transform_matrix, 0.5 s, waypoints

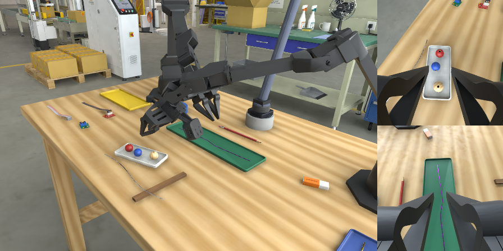R 239 6 99, -4 63 -78, 100 7 1, 20. L 442 -48 89, 26 -55 -79, -92 -39 -3, 36. Camera 800 583 454, -56 -70 -43, -78 62 1
right matrix: -0.062 0.997 -0.035 0.239 0.773 0.070 0.631 0.006 0.631 0.012 -0.775 0.099; gripper: 0.020
left matrix: 0.292 -0.920 0.263 0.442 -0.735 -0.392 -0.553 -0.048 0.612 -0.032 -0.790 0.089; gripper: 0.036

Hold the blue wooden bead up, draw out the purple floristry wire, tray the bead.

right matrix: -0.045 0.998 -0.038 0.241 0.751 0.059 0.658 -0.022 0.659 0.001 -0.752 0.125
left matrix: 0.291 -0.919 0.266 0.431 -0.715 -0.394 -0.578 -0.021 0.636 -0.021 -0.771 0.116
